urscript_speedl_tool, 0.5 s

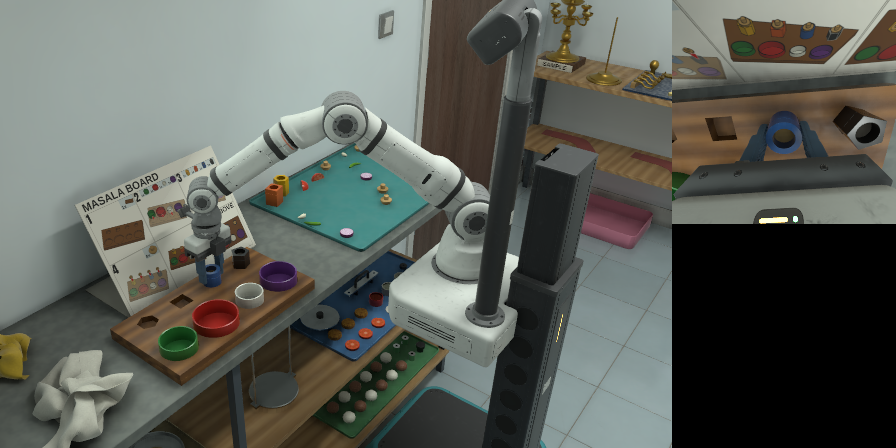R -304 985 1383, -1 100 0, 61 1 79, 44. Base. Camera 1043, 0 52 86, 100 -1 0

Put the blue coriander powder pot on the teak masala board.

speedl(in_tool([0.001, 0.000, 0.000, 0.00, 0.00, 0.00]), a=5)
rq_move(115)
set_base([0.000, 0.000, 0.000])
